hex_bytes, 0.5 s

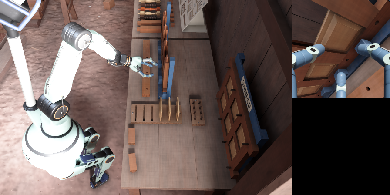R 38 1157 1064, 89 45 8, -45 89 2, 62, tips 0 -40 146, 34 19 146, -34 20 147. Base. Camera 1289, 0 81 59, 100 0 0

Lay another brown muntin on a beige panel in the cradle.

D709796B049F7A48738F2800800800800800800800800800800800800
